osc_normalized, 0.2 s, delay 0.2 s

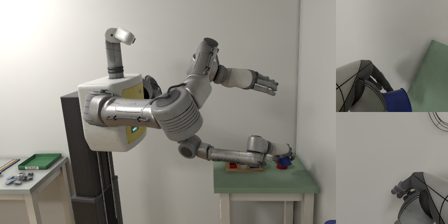R 612 -5 544, 46 76 -47, 86 -51 1, 104, tips 9 -10 133, 25 112 135, 7 113 135, -11 113 131. L 745 396 83, 18 64 -75, -95 -7 -30, 34, tips 13 -14 134, 16 -82 136, 7 -47 70, -11 -45 62. Base. Camera 606 -1111 732, -28 93 -24, 96 27 -8

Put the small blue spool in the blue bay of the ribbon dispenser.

[0.000, 0.000, 0.000, 0.000, 0.000, 0.000, -1.00, 0.000, 0.000, 0.000, 0.000, 0.000, 0.000, 0.000, 0.000, 0.000, 0.000, 0.000, 0.000, -0.077, 0.041, 0.049, -0.130, -0.100, 0.155, 0.63, 0.000, 0.000, 0.000, 0.000, 0.000, 0.000, 0.000, 0.000, -0.006, 0.000, -0.013, -0.004, 0.000, 0.000, 0.000]
